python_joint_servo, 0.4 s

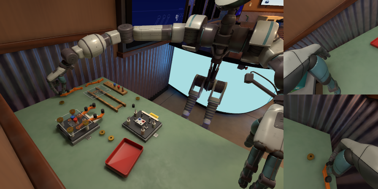R joints 103 69 -95 55 83 -41 23, 779 -825 50, 1 2 -100, 87 -50 0, 7, tips 22 37 153, 24 75 156, 9 56 79. L joints 84 40 -42 102 46 -93 39, 811 219 241, 0 0 -100, -100 0 0, 119, tips 21 14 152, 30 -130 154, 6 -130 154. Torso joints 482. Base. Camera 1167 80 600, -70 -43 -56, -55 84 4
right.servo_j([1.802, 1.212, -1.661, 0.967, 1.441, -0.718, 0.396])
right.gripper.move(0.007)
right.move_thumb(0.022, 0.037, 0.153)
right.move_index(0.024, 0.075, 0.156)
right.move_middle(0.009, 0.056, 0.079)
left.servo_j([1.467, 0.702, -0.737, 1.773, 0.796, -1.616, 0.687])
left.gripper.move(0.119)
left.move_thumb(0.021, 0.014, 0.152)
left.move_index(0.030, -0.130, 0.154)
left.move_middle(0.006, -0.130, 0.154)
torso.move(0.482)
base.move(0.000, 0.000, 0.000)

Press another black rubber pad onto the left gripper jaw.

right.servo_j([1.915, 1.272, -1.732, 1.243, 1.161, -0.882, 0.850])
right.gripper.move(0.015)
right.move_thumb(0.022, 0.033, 0.153)
right.move_index(0.023, 0.083, 0.155)
right.move_middle(0.009, 0.052, 0.087)
left.servo_j([1.465, 0.701, -0.738, 1.771, 0.795, -1.613, 0.686])
